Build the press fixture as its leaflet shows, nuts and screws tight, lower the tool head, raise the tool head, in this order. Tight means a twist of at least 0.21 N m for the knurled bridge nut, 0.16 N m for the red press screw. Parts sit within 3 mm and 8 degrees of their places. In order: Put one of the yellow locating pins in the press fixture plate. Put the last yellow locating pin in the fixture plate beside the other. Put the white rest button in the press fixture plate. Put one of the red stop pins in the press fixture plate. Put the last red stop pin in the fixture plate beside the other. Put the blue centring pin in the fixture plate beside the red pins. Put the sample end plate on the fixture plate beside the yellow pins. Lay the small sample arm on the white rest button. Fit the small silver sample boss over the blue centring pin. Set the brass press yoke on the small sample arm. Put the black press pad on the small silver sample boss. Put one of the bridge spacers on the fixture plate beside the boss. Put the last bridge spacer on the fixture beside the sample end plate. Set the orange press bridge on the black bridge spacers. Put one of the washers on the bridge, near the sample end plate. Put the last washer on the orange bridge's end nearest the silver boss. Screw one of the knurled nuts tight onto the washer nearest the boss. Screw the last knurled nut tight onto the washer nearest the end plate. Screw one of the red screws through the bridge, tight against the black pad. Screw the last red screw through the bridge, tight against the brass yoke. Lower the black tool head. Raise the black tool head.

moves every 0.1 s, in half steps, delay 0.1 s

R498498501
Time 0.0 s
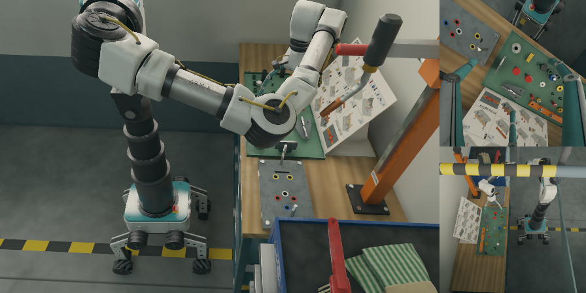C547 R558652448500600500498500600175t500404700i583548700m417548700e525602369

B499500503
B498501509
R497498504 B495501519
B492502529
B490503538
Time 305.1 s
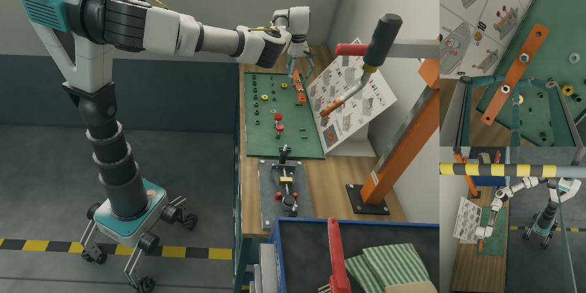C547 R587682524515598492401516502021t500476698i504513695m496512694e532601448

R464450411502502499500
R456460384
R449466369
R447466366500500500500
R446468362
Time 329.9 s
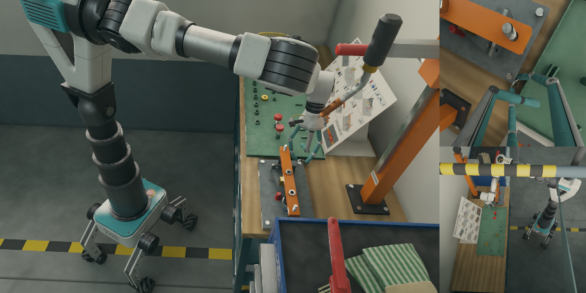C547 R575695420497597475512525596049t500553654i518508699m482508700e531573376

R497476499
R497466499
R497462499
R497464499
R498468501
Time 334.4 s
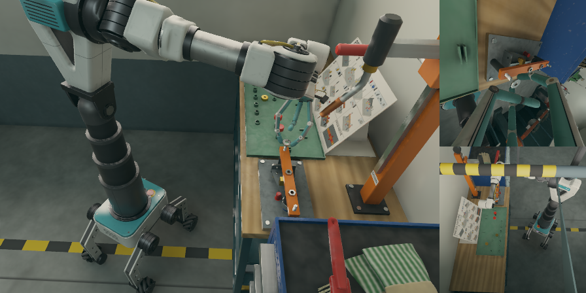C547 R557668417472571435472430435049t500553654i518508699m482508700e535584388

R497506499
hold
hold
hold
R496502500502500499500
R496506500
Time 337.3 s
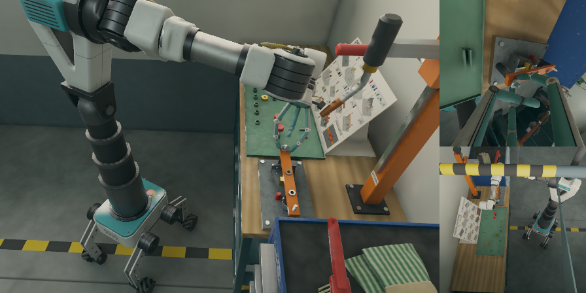C547 R557675418473572437472431433049t500553654i518508699m482508700e535586389

hold
hold
Ri507504500m493504500
Ri506503500
Ri506503499
Ri505504500m496503500
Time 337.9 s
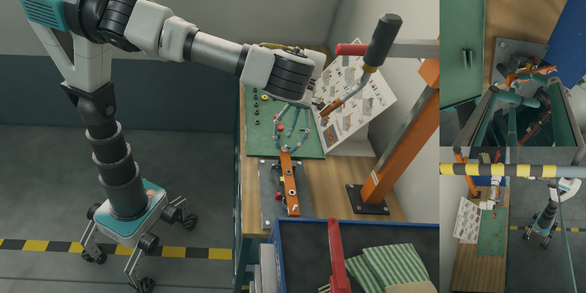C547 R557675418473573437472431433057t500553654i523511699m476512700e535586389

Ri503503500m499502500
Ri501502501
hold
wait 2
R498486501
R500474504
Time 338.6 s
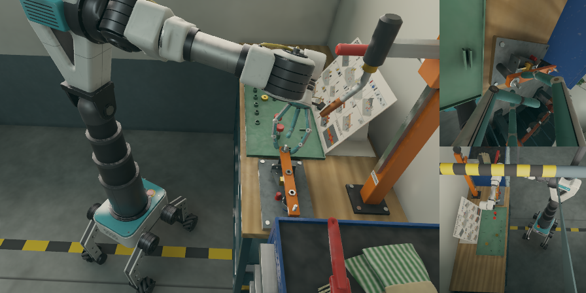C547 R557675418473573437472431433061t500553654i526514700m475514700e535586389

R502462508
R500456509
R500458509
R499466507
hold
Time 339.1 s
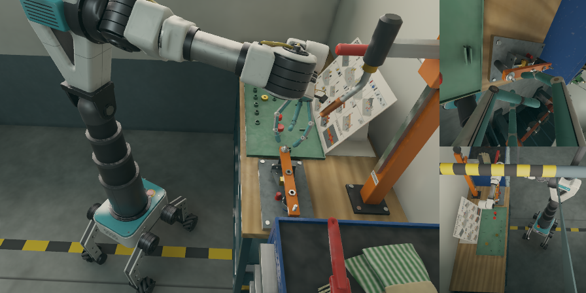C547 R557668420473573437472431433061t500553654i526514700m475514700e535584388

R498488501
hold
hold
hold
hold
B500500505
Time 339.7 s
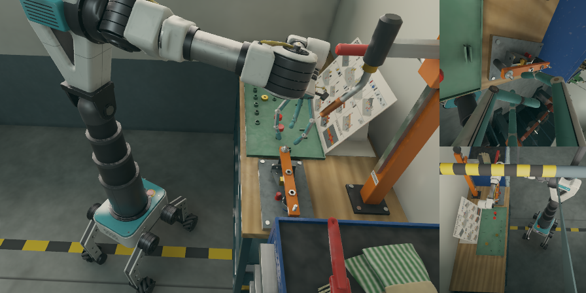C547 R558667420473573437472431433061t500553654i526514700m475514700e535584388

B500500515
B500500526
B500500536
B500500545
B500500553
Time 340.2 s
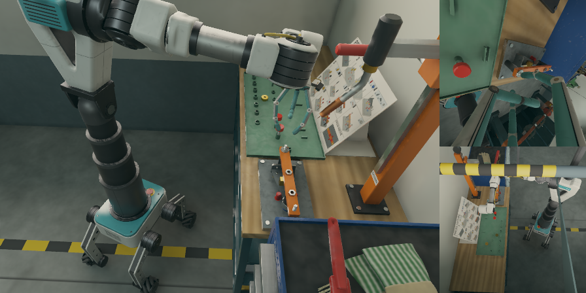C547 R559667437480573434479431430061t500553654i526514700m475514700e539584404

B500500561
B500500568
B500500573
B500500576
B500500579
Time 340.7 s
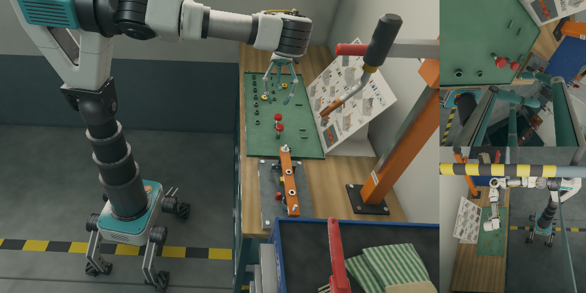C547 R553667479498573431498431428061t500553654i526514700m475514700e543584441

B500500580
B500500579
B500500577
B500500574
B500500568
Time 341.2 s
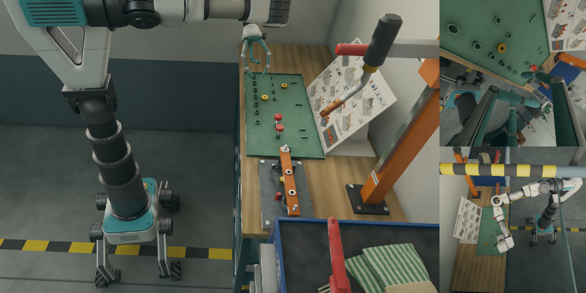C547 R534667522518572433519431430061t500553654i526514700m475514700e536584484

B500500562
B500500555
B500500546
B500500537
B500500527
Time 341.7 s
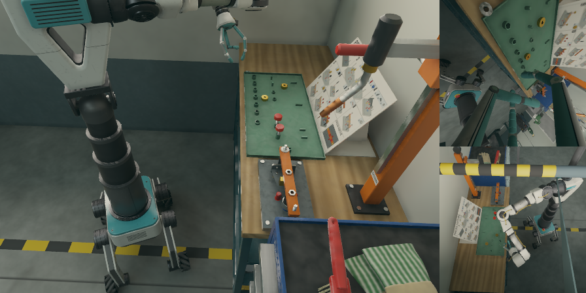C547 R515667547531572438532431435061t500553654i526514700m475514700e524584510

B500500516
B500500506
hold
hold
hold
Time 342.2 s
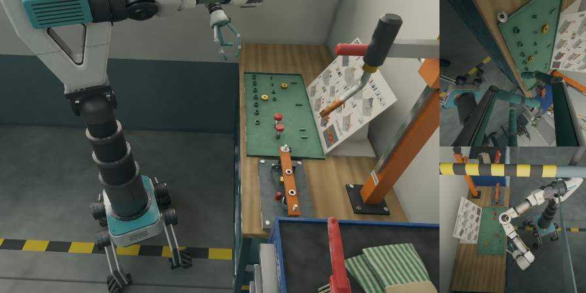C547 R512667551532573439534431436061t500553654i526514700m475514700e522584513

R499494498t500496506i495498500m505498500
R499482498504504498500t500435543i493497500m507497500
R501472497508510498500t500425543i499500500m501500500
R506476499518524496500m497502500
R513488500530538493500t500473506i504502500
R517498503538548491500
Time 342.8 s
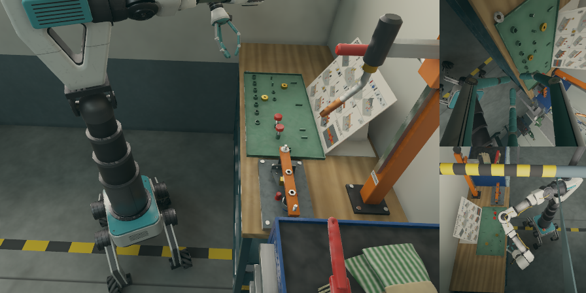C547 R513664551529576441527435429037t500479698i523513700m477514700e524579510

R519502502544554490500
R519504502544556490500
R518506500544556490500e529446440
R516506501544558490500
R516508501542560491500
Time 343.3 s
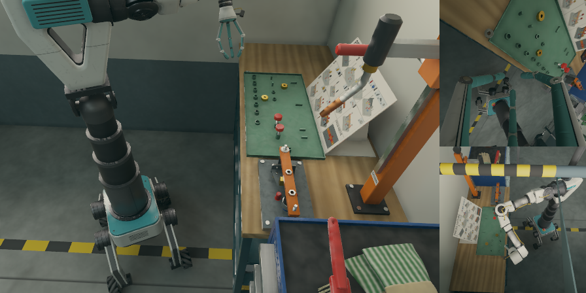C547 R516666553516589458492459409043t500472700i524514700m476514700e530568499

R516508501540564492500
R518510500539568493500
R519510502536572492500
R520512504532576493500
R520514506529580495500
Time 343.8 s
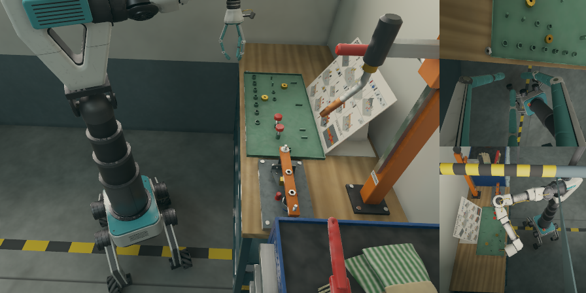C547 R519669555507598479447486416043t500472700i524514700m476514700e533558488

R520514506528582498500
R520514508523586498500
R521514508521590497500
R520516510516592497500
R522518509512594497500e502508499
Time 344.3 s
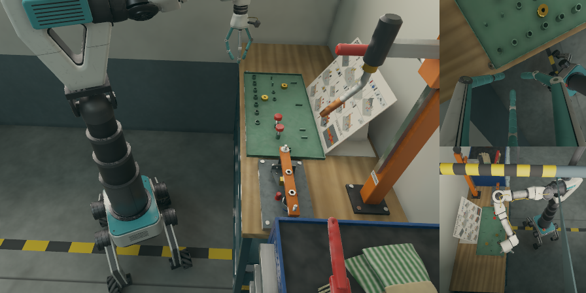C547 R523673558501600494408499460043t500472700i524514700m476514700e533554483

R521518512508594494500
R519518513504596494500
R518518514501596493500
R520516515499596494500
R520516515497596495500
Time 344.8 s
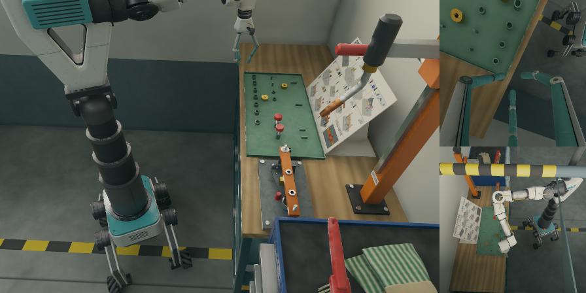C547 R528677562502600497404503527043t500472700i524514700m476514700e533556485

R520518515497596495500
R520518515495596494500
R519518513495596494500
R520516515495596494500
R519518513497596493500
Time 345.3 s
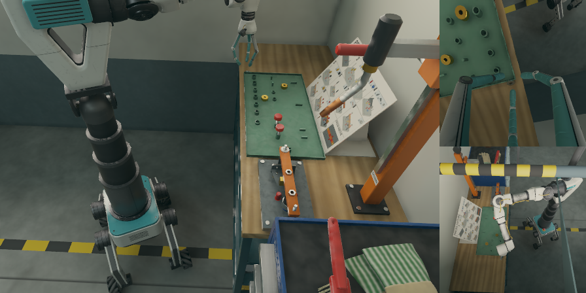C547 R532682565502600492443508582043t500472700i524514700m476514700e532561491

R519524513497592493500
R519530511497584495500
R512534507498560496500
R508534503499534498500
R502524499
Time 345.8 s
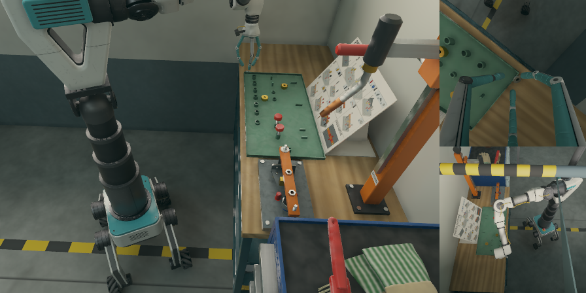C547 R536688567500599488497512599043t500472700i524514700m476514700e531566497

hold
hold
hold
hold
Rt500507501i501501500
Rt500513497
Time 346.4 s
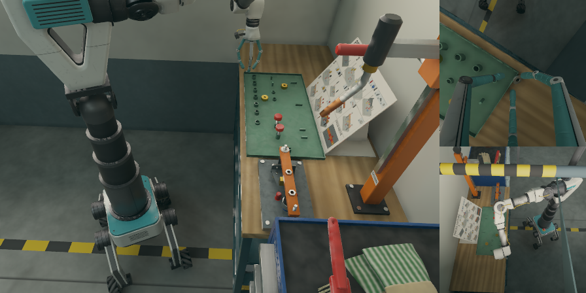C547 R536690567500599488500512599043t500473700i525514700m476514700e531567497

Rt500513497
Rt500513496
Rt500513496
Rt500512496
Rt500512495
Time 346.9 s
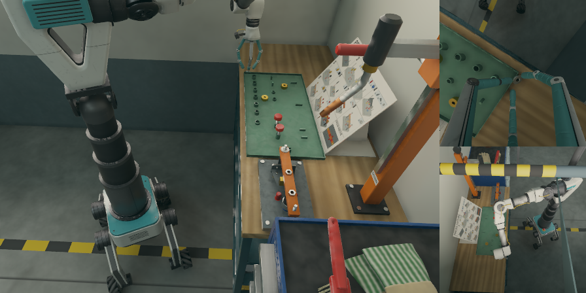C547 R536690567500599488500512599028t500496694i525515700m476514700e531567497

Rt500512495
Rt500512494
Rt500512494
Rt500511494
Rt500511493
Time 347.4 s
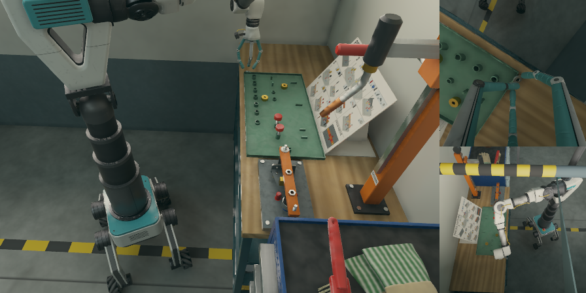C547 R536690567500599488500512599036t500515685i525515700m476514700e531567497

Rt500511493
Rt500510493
R496504497500502500500t500510492
R493516499499506498500t500510492
R492526497499508498500t500510492
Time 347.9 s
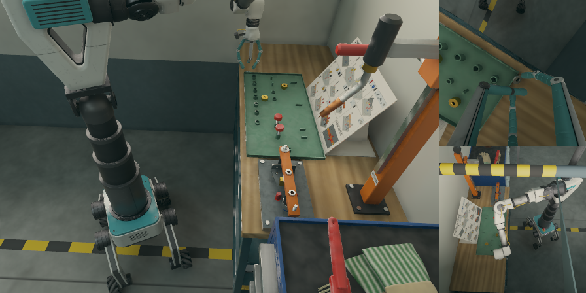C547 R536691567500599488501512599047t500532672i525515700m476514700e531568498

R492530497t500509491
R496522497t500509491
R498512496t500508493
Rt500507495
Rt500506495
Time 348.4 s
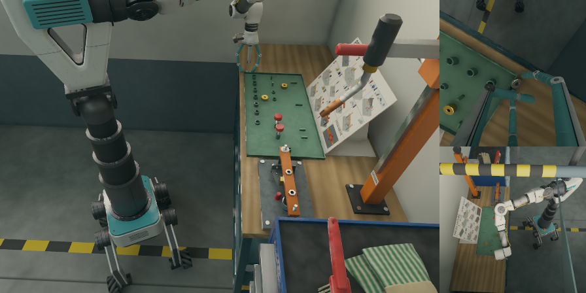C547 R535696567500599488504512599057t500547660i525515700m476514700e530570499

Rt500506495
Rt500505496
Ri493496500m507496500
Rt500501499i491495499m509495499
Ri491495499m509495499
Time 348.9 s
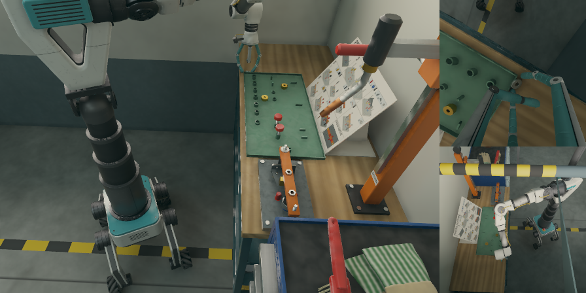C547 R535696567500599488504512599053t500553655i520512700m481511700e530570499

Ri491495498m509495498
Ri490495498m510495498
hold
Ri491498498
Ri491499498m510498497
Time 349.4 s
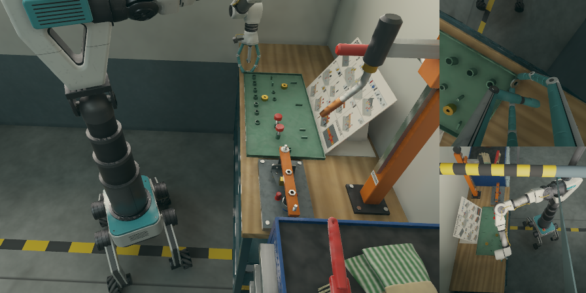C547 R535696568500599488504512599049t500553654i518508700m482508700e530570500

hold
hold
R498482496
R498464496500502500500
R499442494500512500500
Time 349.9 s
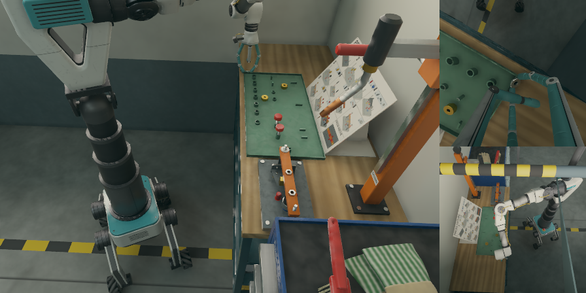C547 R535694567500599488504512599049t500553654i518508700m483508700e530569499

R504430489502526499500
R509438487503548496500e509480473
R515456480503570496500
R517474476505584496500
R520482473505590496500
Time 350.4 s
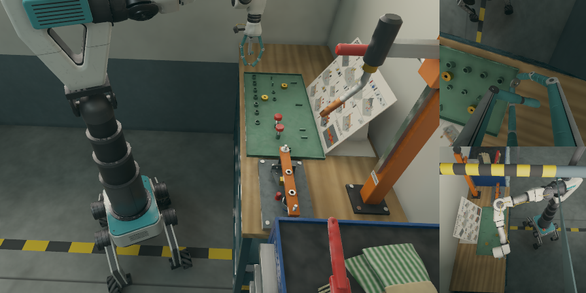C547 R538684565498599490539510592049t500553654i518508700m483508700e532563492

R518484474504590494500
R518486474504590494500
R518486474504590494500
R518488472505592496500
R519486471506592495500
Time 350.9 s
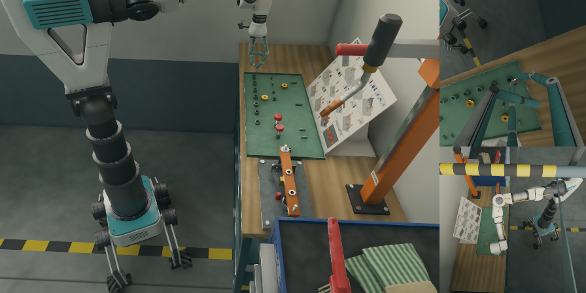C547 R542682560497600494587505550049t500553654i518508700m483508700e533557487

R518488474506592493500
R518486474504590494500e501482479
R517488474504588494500e502488481
R516488477505578496500e501488484
R513490481505566496500
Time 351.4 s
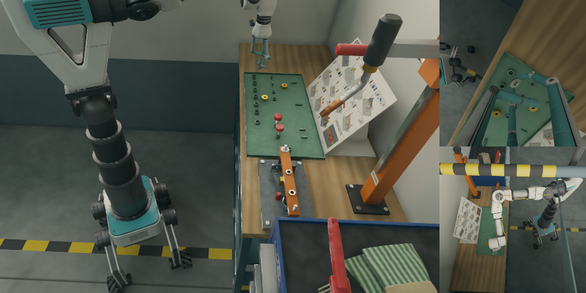C547 R546680556499600499599501489049t500553654i518508700m483508700e533552482

R507492486503542496500
R501496493502522499500
hold
R499496498500502500500
hold
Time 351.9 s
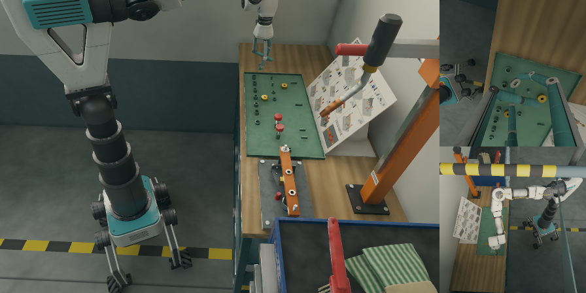C547 R547679554500600500596500470049t500553654i518508700m483508700e533550480

hold
R497498499
R496498500
R493498503 B500500498
R492498506 B500500497
R490498507500498500500 B500500496
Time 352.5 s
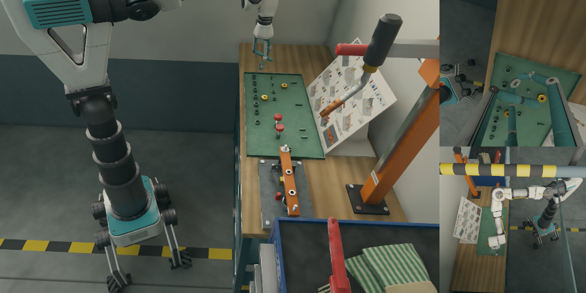C547 R547679554500600500595500470049t500553654i518508700m483508700e533550480

R487498510 B500500495
R485496514500496500500 B500500494
R482496518500496500500 B500500493
R481496520500496500500 B500500492
R480498523500496500500 B500500491
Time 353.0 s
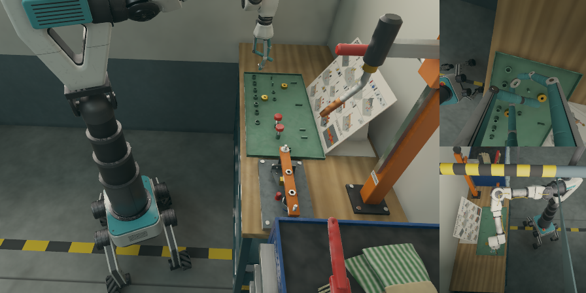C547 R547679554500600500595500470049t500553654i518508700m483508700e534552479

R479498526500494500500 B499500490
R475498527500494500500 B499501489
R473496531502494499500 B500501488
R469496532502494499500 B500500487
R466496536500492500500 B500500486
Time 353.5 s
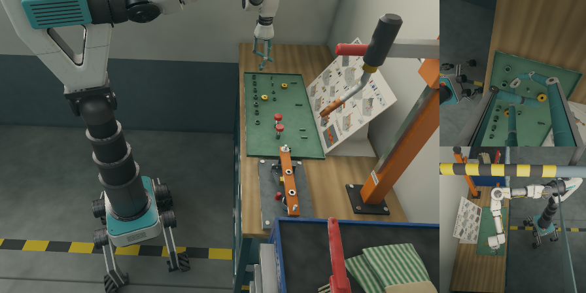C547 R547679554500600500595500470049t500553654i518508700m483508700e536555476

R467498538500492500500 B500500485
R466498540500492500500 B499500485
R463498544500492500500 B499500484
R462498545500492500500 B500501483
R459496548500490500500 B500501482
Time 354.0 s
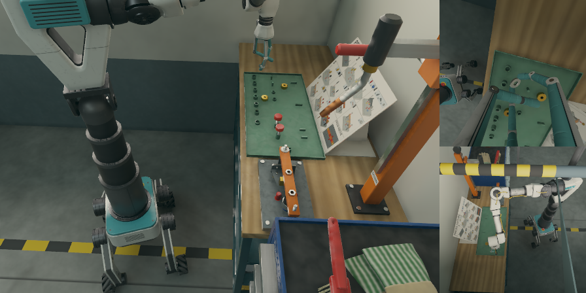C547 R548679553500600500595500470049t500553654i518508700m483508700e538560473

R457496549502490499500 B499500482
R456496552502490499500 B499500481
R456498552502490499500 B500500480
R453498555500488500500 B500500479
R451496556500488500500 B499500479
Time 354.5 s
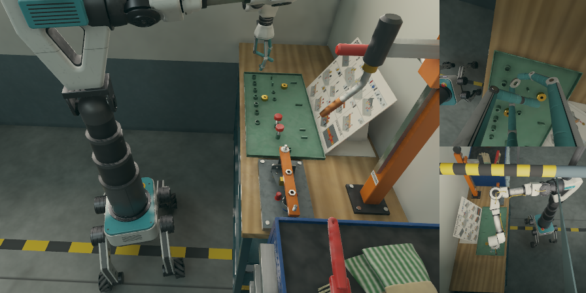C547 R548679554500600500595500470049t500553654i518508700m483508700e540567469

R451496556500488500500 B499501479
R450496557500488500500 B500501478
R447498561500488500500 B500501477
R446498563502488499500 B499500477
R446496563502488499500 B499500477
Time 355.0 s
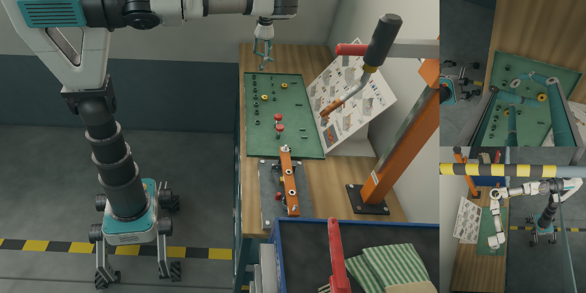C547 R547679553500600500595500470049t500553654i518508700m483508700e540576465

R446496563502488499500 B499500476
R445498566500488500500 B499501475
R443496567500488500500 B500501475
R443496567500488500500 B500500476
R441496568499486498500 B499500476
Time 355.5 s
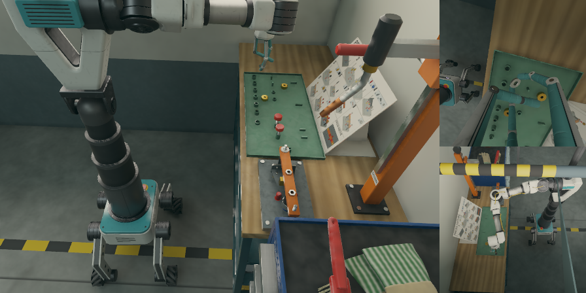C547 R548679553500600500595500469049t500553654i518508700m483508700e540585463

R443498567500486500500e476538567 B499500475
R441496568502486499500e476532567 B499501474
R440496570502486499500 B499501475
R440496569502486499500 B500501475
R440496569500486500500 B500500475
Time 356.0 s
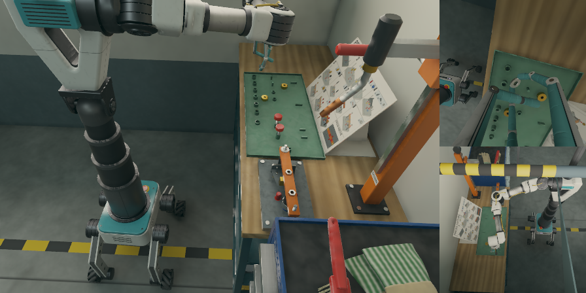C547 R547679553500600500595500470049t500553654i518508700m483508700e538592462

R442498570500488500500 B499500475
R444498569500488500500 B499500475
R443496567502488499500 B499501475
R443496567501486497500 B500501475
R441496568501486497500 B500500475
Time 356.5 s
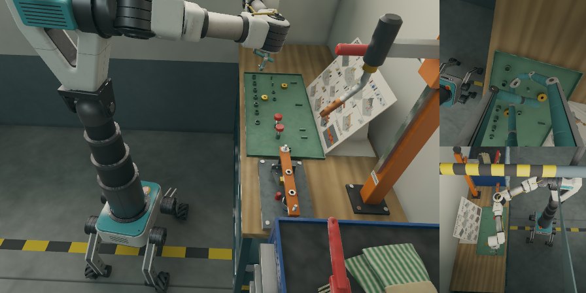C547 R548679553500600500595500470049t500553654i518508700m483508700e535597462

R441496568500486500500 B499500476
R445498566500488500500 B499500476
R444496564500488500500 B499501477
R446496563500488500500 B500501477
R446496563500488500500 B500500477
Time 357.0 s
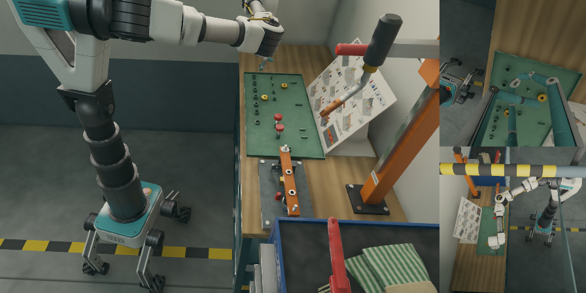C547 R547679554500600500595500470049t500553654i518508700m483508700e531600463

R447496561502488499500 B499500478
R449498560502488499500e471502560 B499500479
R450496557502488499500 B499501479
R452494558500488500500 B500501479
R451496554500488500500 B500500480
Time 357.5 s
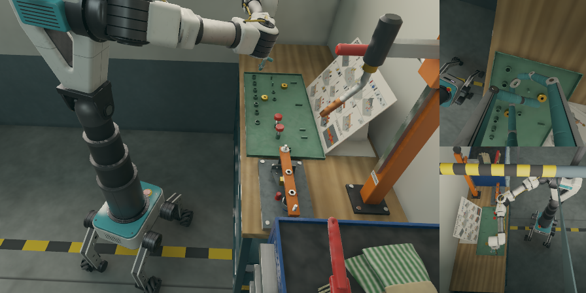C547 R547679554500600500595500470049t500553654i518508700m483508700e527601463

R452494554500490500500 B500500481
R455498550501490497500 B499500481
R459496548501490497500 B499500482
R458496547502490499500 B499500483
R460498546500492500500 B500501483
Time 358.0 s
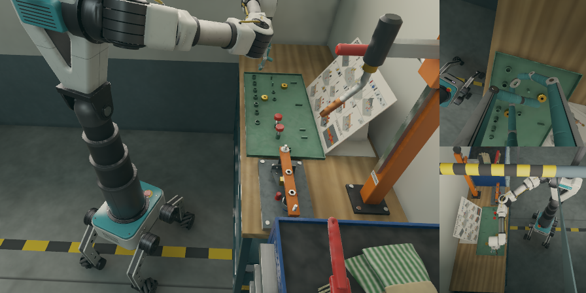C547 R547679554501600500596500471049t500553654i518508700m483508700e523602464

R461498543500492500500 B500501484
R464496541500492500500 B500500485
R465496539500492500500 B499500486
R470496534500494500500 B499500487
R472496533500494500500 B500500488
